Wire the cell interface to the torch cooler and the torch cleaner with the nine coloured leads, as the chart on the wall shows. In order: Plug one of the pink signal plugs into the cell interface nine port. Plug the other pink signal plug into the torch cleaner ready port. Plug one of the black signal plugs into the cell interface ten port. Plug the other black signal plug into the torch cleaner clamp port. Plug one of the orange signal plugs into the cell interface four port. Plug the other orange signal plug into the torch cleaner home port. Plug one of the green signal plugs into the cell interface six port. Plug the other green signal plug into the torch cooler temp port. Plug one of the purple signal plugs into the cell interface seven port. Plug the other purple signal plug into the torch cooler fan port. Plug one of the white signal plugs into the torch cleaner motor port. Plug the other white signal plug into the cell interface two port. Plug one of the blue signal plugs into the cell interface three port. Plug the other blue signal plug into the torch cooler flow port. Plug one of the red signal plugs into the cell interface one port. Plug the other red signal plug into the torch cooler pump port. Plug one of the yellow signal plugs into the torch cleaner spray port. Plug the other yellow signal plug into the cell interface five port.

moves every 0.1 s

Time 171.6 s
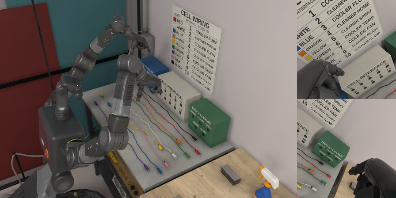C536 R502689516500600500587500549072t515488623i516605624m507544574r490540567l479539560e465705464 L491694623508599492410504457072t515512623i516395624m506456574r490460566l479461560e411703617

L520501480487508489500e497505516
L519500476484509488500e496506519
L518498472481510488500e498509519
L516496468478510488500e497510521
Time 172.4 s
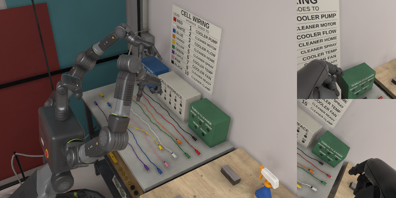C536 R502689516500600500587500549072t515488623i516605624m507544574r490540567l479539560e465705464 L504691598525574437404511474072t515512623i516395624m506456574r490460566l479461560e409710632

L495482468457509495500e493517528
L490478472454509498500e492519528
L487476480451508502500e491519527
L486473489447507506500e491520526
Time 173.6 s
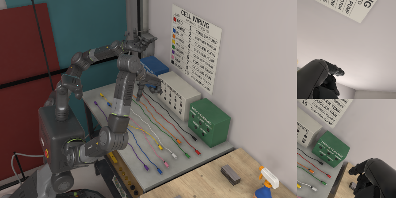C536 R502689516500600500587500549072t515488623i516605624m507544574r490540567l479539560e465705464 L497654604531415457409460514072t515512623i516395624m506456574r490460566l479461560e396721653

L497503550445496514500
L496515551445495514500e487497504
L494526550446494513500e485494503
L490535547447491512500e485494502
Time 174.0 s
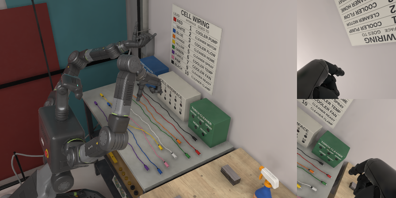C536 R502689516500600500587500549072t515488623i516605624m507544574r490540567l479539560e465705464 L498657623547413516415460536072t515512623i516395624m506456574r490460566l479461560e391720655

L485544544448489511500e486495502
L480552540450487511500e487496502
L475556535453485510500e487496502
L468560530455482509500e487497502
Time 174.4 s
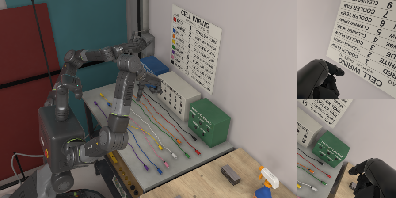C536 R502689516500600500587500549072t515488623i516605624m507544574r490540567l479539560e465705464 L491680643551458575414477545072t515512623i516395624m506456574r490460566l479461560e385719656

L463561524458480508500e488498502
L457560520461477508500e488497501
L454557515465475507500e489497501
L450556511468473506500e490497501
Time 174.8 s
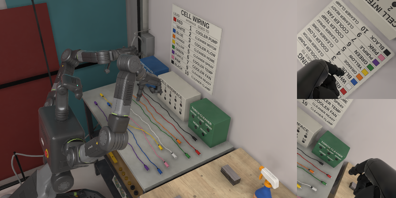C536 R502689516500600500587500549072t515488623i516605624m507544574r490540567l479539560e465705464 L476705652528508596405487529072t515512623i516394624m506456574r490460566l479461560e380718657

L449554508471472505500e491498501
L452549506474472502500e492499501
L461544505478474499500e494500501
L470538504481476496500e496501501
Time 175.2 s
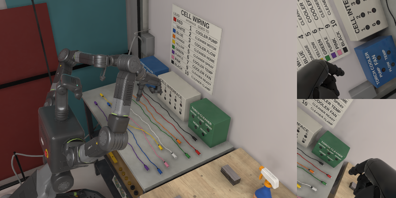C536 R502689516500600500587500549072t515488623i516605624m507544574r490540567l479539560e465705464 L458724655498538592401488503072t515512623i516394624m506456574r490460566l479461560e376718658

L478533504484478495500e497501501
L484529504487481494500e498501501
L488525504489483493500e498501501
L489522503491484493500e499501501
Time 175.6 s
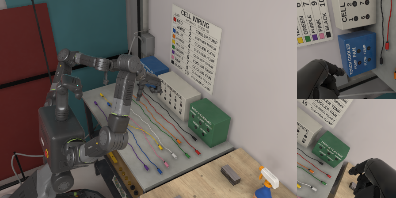C536 R502689516500600500587500549072t515488623i516605624m507544574r490540567l479539560e465705464 L449739657476558578403493475072t515512623i516394624m506456574r490460566l479461560e375719659

L491520503493486493500e499501501
L492517503494488494500e499501501
L494515503495490495500e499501501
L494512502495491495500e500502501
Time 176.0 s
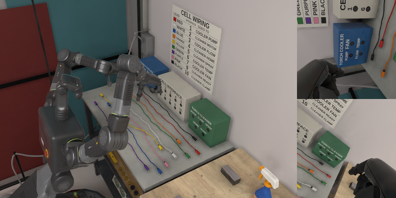C536 R502689516500600500587500549072t515488623i516605624m507544574r490540567l479539560e465705464 L446747657469567568409498460072t515512623i516394624m506456574r490460566l479461560e375719659

L495509501497493496500e500502501
L496506501498494497500e500501501
L497504500499496498500
L498502500499498499500
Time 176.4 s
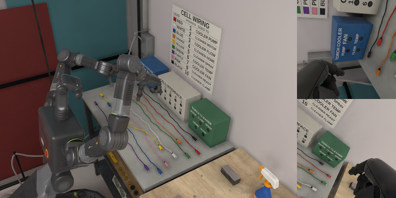C536 R502689516500600500587500549072t515488623i516605624m507544574r490540567l479539560e465705464 L445750658466570563412500452072t515512623i516394624m506456574r490460566l479461560e375720660

hold
hold
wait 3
L497498499
hold
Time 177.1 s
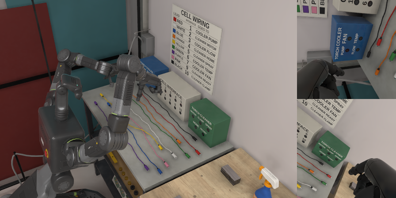C536 R502689516500600500587500549072t515488623i516605624m507544574r490540567l479539560e465705464 L445750658466571562412500452072t515512623i516394624m506456574r490460566l479461560e375720660

hold
L499498500
hold
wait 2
R499499501501500500500
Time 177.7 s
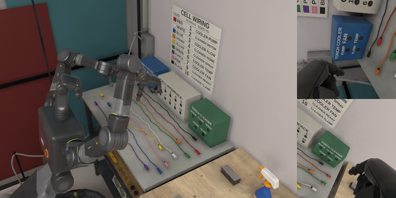C536 R502689516500600500587500549072t515488623i516605624m507544574r490540567l479539560e465705464 L445750658466571562412500452072t515512623i516394624m506456574r490460566l479461560e374720660

R500500503502500500500
R501502507504499501500
R501503511505498502500
R502504515508498502500
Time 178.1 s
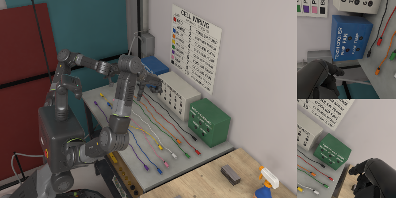C536 R503690519499600504587499550072t515488623i516605624m507544574r490540567l479539560e466706464 L445750658466571562412500452072t515512623i516394624m506456574r490460566l479461560e374720660

R503505519510498503500e505506497
R503507523512498504500e506508496
R502507526514497505500e507509496
R500507529516497507500e510512496
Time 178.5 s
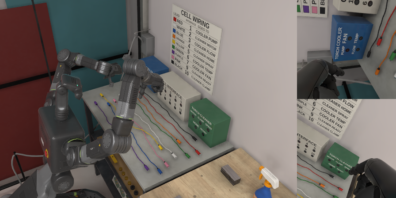C536 R504693528494598518585496552072t515488623i516605624m507544574r490540567l479539560e468709463 L445750658466571562412500452072t515512623i516394624m506456574r490460566l479461560e374720660

R498507531518497509500e511513495
R496507533520497512500e511515494
R494506534522497515500e511516493
R492504534524498518500e512518493
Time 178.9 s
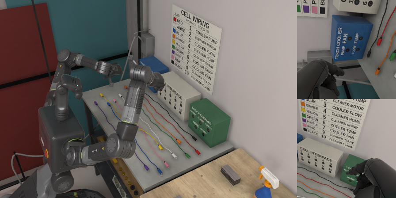C536 R503695541479588542584494554072t515488623i516605624m507544574r490540567l479539560e472715461 L445750658466571562412500452072t515512623i516394624m506456574r490460566l479461560e374720660

R490502534525498521500e512519493
R488499532526498525500e512521492
R488496529527499529500e511522491
R488493525527499534500e510523490
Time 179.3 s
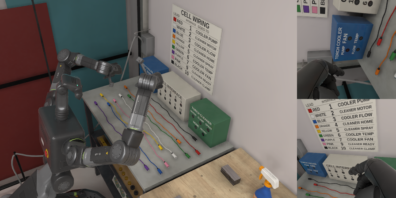C536 R499695553458565564583500555072t515488623i516605624m507544574r490540567l479539560e477722458 L445750658466571562412500452072t515512623i516394624m506456574r490460566l479461560e374720660

R490490520527500538500e510525490
R494487515527500542500e509526489
R500486509527501545500e507527487
R507485504527501550500e506528487
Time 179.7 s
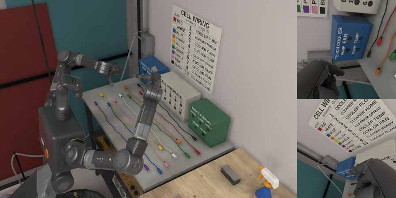C536 R496688562438504578577523560072t515488623i516605624m507544574r490540567l479539560e480731454 L445750658466571562412500452072t515512623i516394624m506456574r490460566l479461560e374720660

R513482497527500555500e504526487
R515471490527497560500e501519489
R512456484526492563500e499507494
R508446480525487564500e499501498
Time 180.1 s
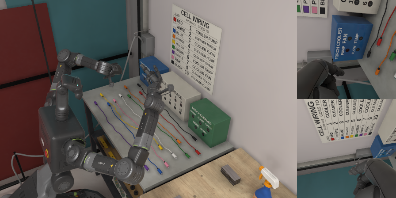C536 R502675558460435565546547575072t515488623i516606624m507544574r490540567l479539560e480739450 L445750658466571562412500452072t515512623i516394624m506456574r490460566l479461560e374720660

R507445478523482563500e498495500
R511453478522479564500e498494501
R514462480521477564500e497492501
R516471483520475564500
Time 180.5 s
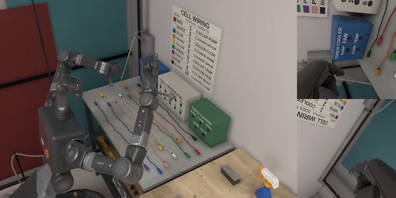C536 R509656549517408536486534593072t515488623i516606624m507544574r490540567l479539560e479736450 L445750658466571562412500452072t515512623i516394624m506456574r490460566l479461560e374720660

R514482488518473563500
R512490492518471564500
R506497497517471563500
R500501501515470562500
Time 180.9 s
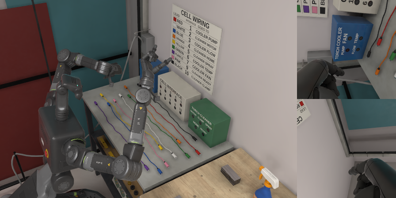C536 R516653545572439534445480581072t515488623i516606624m507544574r490540567l479539560e478734450 L445750658466571562412500452072t515512623i516394624m506456574r490460566l479461560e374720660

R492504505514469561500
R484506507513470560500e495489501
R477510511511471559500e496490502
R477523519506476559500e496489503
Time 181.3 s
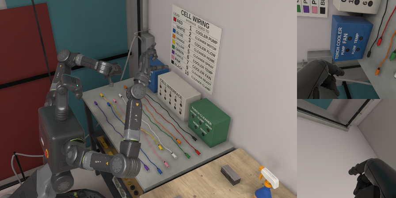C536 R512658549580495560457425551072t515488623i516606624m507544574r490540567l479539560e476730450 L445750658466571562412500452072t515512623i516394624m506456574r490460566l479461560e374720660

R490549529494489553500e499489508
R508574533482504541500e502491511
R520587527474514529500
R522588517472518522500
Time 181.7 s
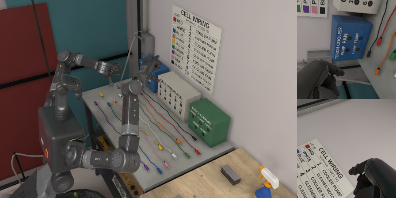C536 R513685560566548557504421561072t515488623i516606624m507544574r490540567l479539560e477726454 L445750658466571562412500452072t515512623i516394624m506456574r490460566l479461560e374720660

R518582506473519519500
R514577497474520517500
R510569489475521514500
R507562484476521512500
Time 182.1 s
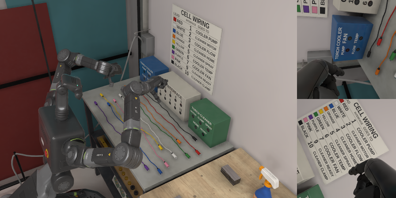C536 R519716559561577519538450578072t515488623i516606624m507544574r490540567l479539560e479725459 L445750658466571562412500452072t515512623i516394624m506456574r490460566l479461560e374720660

R504555480478521510500
R502548477480520508500
R500541475481519506500
R498534475483518504500
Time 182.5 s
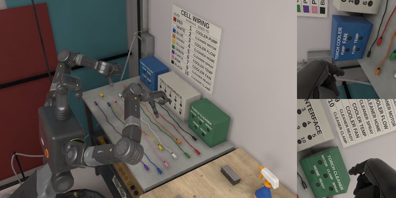C536 R520736549552584483563477574072t515488623i516606624m507544574r490540567l479539560e480723463 L445750658466571562412500452072t515512623i516394624m506456574r490460566l479461560e374720660

R497528476484517503500e504498512
R496523477485516502500e504498512
R495518478487515501500e503498510
R495514480489513500500e502498509
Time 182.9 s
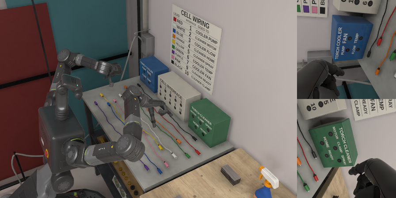C536 R519746539542579456578492562072t515488623i516606624m507544574r490540567l479539560e481722467 L445750658466571562412500452072t515512623i516394624m506456574r490460566l479461560e374720660

R495511482490511500500
R495508484491509500500
R496506487493508499500
R496504490494506499500
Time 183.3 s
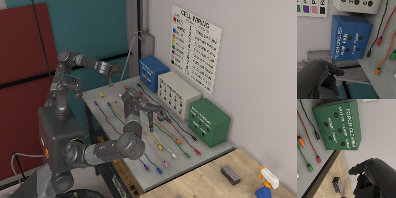C536 R517749533536574444585498553072t515488623i516606624m507544574r490540567l479539560e481721469 L445750658466571562412500452072t515512623i516394624m506456574r490460566l479461560e374720660

R497502493496505499500
R497501495497503500500
hold
hold
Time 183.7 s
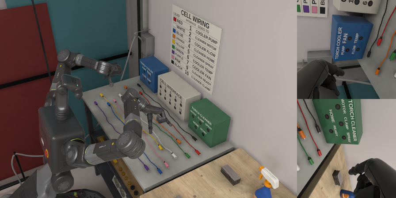C536 R516750530534571438588500548072t515488623i516606624m507544574r490540567l479539560e482721470 L445750658466571562412500452072t515512623i516394624m506456574r490460566l479461560e374720660

hold
hold
hold
R499498499
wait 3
R500510496t500504501i500497501e499500496 L499511499t500496501i500503501
R503522492t500509501i500491501e499503491 L499524499t500491501i500509501
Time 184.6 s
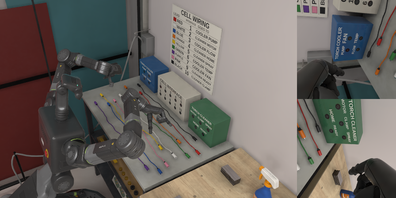C536 R516751530534571438588500548071t515489623i516605624m507544574r490540567l479539560e481721470 L445751658466571562412500452071t515511623i516395624m506456574r490460566l479461560e374720660

R505536487t500511501i500489501e502511487 L499538499t500489501i500511501
R507542485t500513500i500488500 L500543498t500487500i500512500e505508504
R508547484t500512500i500488500 L500546497t500488500i500512500e506504501
R508547485t500513500i500486500 L501545496t500487500i500513500e510505501
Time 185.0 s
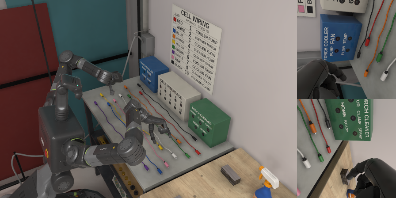C536 R519766525534571438588500548048t515504624i516590625m507544574r490540567l479539560e483726465 L445767657466571562412500452048t515496624i516410625m506456574r490460566l479461560e376723662

R507548485t500514500i500487500 L501546496t500486500i500513500e514513504
R506546486t500513500i500487500 L501546496t500487500i500513500e516516505
R505543487t500511500i500490500 L499544499t500489500i500511500e514517505
R505538489t500508500i500496500 L497539502t500492500i500504500e510516505
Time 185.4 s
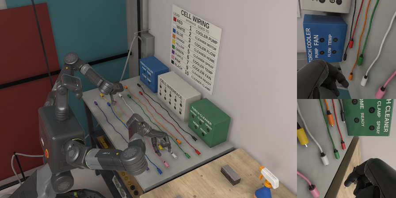C536 R522785520533571438588500548025t515519624i516573625m507544574r490540567l479539560e485735460 L445785656466570562412500452024t515481624i516427625m506456574r490460566l479461560e382728663

R503529492t500501500i500497500e505519495 L496529504t500499500i500503500e505512504
R502520495t500502500i499498500 L496520504t500498500i499502500e503510503
R500510497t500507498i500491498m500500499r500500499l500500499 L498510502t500493498i500510498m500500499r500500499l500500499
R499503499500500499500t500501500i500499500m499500500 Lt500499500i500501500m500500501r500499500
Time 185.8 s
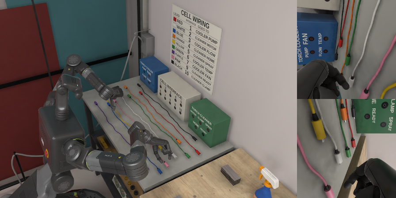C536 R523794517533571438588500548018t515524624i515569625m507544574r490540566l479539560e486741459 L444794658466571562412500452018t515476624i515431625m506456574r490460566l479461560e383732665

Rt500508499i501493499m500500499 L499500500t500492499i501508499m500500499r500500499
Rt500497501i500504501m500500501 L499499500500499500500t500503501i500496501m500500501r500500501
hold
Li499495501
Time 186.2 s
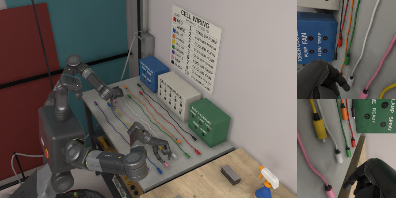C536 R523794517534570438588500548016t515525624i516569625m506544574r490540566l479539559e486741459 L445794658465571562413500451016t515475624i516432625m506456574r490460566l479461559e383732665

R500504500t500504500i499497500 L498504500t500495500i499503500
R501512500 L497513501t500494500
R501518500t500505500 L497519502i500505500
R501518500t500504500i500496500 L498518503t500496500i501505500
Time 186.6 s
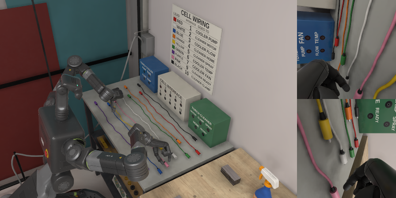C536 R524798517534570438588500547011t515529624i515566625m506544575r490540566l479539559e487742459 L444798658465571562413500451010t515471624i515434625m506456575r490460566l479461559e384735665

R500512501t500504500i501496500 L498512502t500496500
R499507500501500501500i501496500 L498506500i501505500
Rt499504500i500496500 L499503499t500496500i500504500
Rt500504500i500496500 L499501499t500496500i500505500
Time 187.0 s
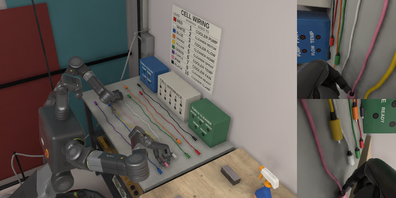C536 R524801518533571438588500547005t515533624i516562625m506544575r490540566l479539559e488744460 L444802658465571562413500451004t515467624i516439626m506456575r490460566l479461559e385736666

R499500500t500504500i500496500 Lt500499500i500501500
Rt500501500i500499500 Lt501490496i502512496m500500498r500500498
Rt501511496i502488496m500500498r500501499l500501499 Lt503478491i504522490m500500497r500500497l500499498
Rt503523491i504478491m500500497r500500497l501500498 Lt504471487i506530485l501500497
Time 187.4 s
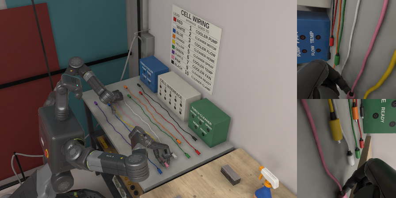C536 R524802518533571438588500547003t515535624i515561626m506544574r490540565l479539559e488744460 L444802658465571562413500451001t515465624i516441625m506456573r490460565l479461559e385737666

R499496500t504529487i506471486l501500497 L499496500m500500497r500500497l501499497
R500490500m500500497r500500497l501500497 L500489500m500500497r500500497
R501481501500496499500t503525489i505474488m500500497r500500497 L503479499500504500500t503475489i505525488m500500497r500500497l501500498
R502473502500489499500t502517494i503482493m500500497r500500497l500500498 L509470497500511500500t502483494i503518493m500500497r500500497l500500498e485486499
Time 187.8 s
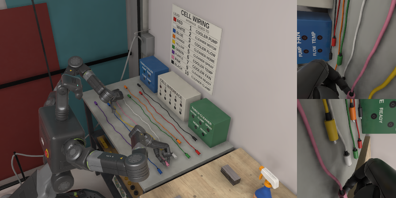C536 R524800518533571438588500548000t515536624i516560625m507544571r490540562l479539556e487743459 L444800658465571562413500451001t515465624i516442625m506456570r490460562l479460556e384735666

R505471505500483500500t501512496i502487495m500500497r500500497l500500498 L518466495500517500500t501488496i502513495m500500497l500500498e486485497
R510472508500480500500m500500497l500501498 L529468493500520500500m500500497r500499497l500500498e493487496
R515477512500479500500t502514495i503485495m500500497r500501497l500501498 L538475489500521500500t502484495i503516494m500500497l500499498e503491495
R518482515500479500500t502517493i503482493m500500497l500501498 L544484485500521500500t502481493i503519493m500500497r500499498e512493494
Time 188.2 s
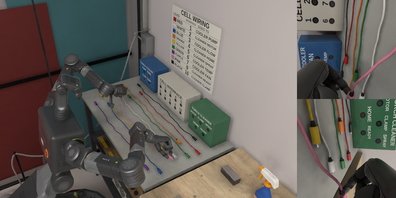C536 R527790520546571447576500565001t515536624i516560625m507544567r490540559l479540553e483742451 L453788656479571568404499471002t515465624i516441625m507456566r490460559l479460553e381730664

R520487517500479500500t503520492i504479491m500500497l500501498 L545490481500521499500t503478491i504521491m500500497r500499498l500499499
R520490518501479500500t503523491i504476490m500500497r500501499 L544493479500521499500t504475490i505524489m500499498l500499499
R520493518501479500500t504526489i505473488m500501498l500501499e497503495 L543496477500521499500t504472488i505527487r499499499
R520495519501479500500t504528487i504471486r500501499e498501497 L543498476500521499500t504471487i504528486m500499499r499499499l500499499
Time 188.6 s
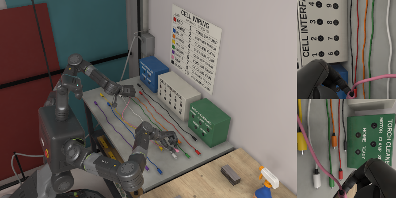C536 R537785528560571463552500585001t515536624i516559625m507544563r490541557l478541551e481744448 L473784648500570571400499501001t515465624i516442625m507455563r490458557l478459551e388729662

R520497520500479500500r499501499 L543499475500521499500
R520499521500479500500r499502499 L543500475499521499500r500499499
R520500521500479500500 L542500476499520500500e521503492
R520501520501479500500 L541501476499520500500e522502490
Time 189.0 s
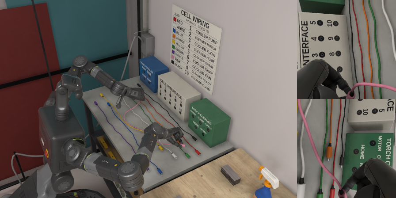C536 R545785537568571480527501596001t515536624i516559625m507545563r490543556l478542551e482744449 L490785638519571568404499528001t515465624i517442625m507455563r490458556l478458551e396731659

R520501520501479500500 L542501475500521499500
R520502520501479500500 L542502475500521499500
R521502521500479500500 L542503476500521499500
R521502520500479500500 L542504478499521499500
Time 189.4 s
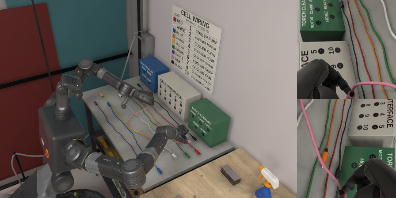C536 R554786545570572500500501600001t515536624i516559625m507545563r490543556l478542551e484744453 L507785628537571561415499553001t515465624i517442625m507455562r490457556l478458551e405733654

R522503520500479499500 L543505479499521499500
R522506519501479499500 L544507480499521500500e529511484
R522508518501479499500 L542509485500521500500
R522508516500479500500 L538509495500520500500
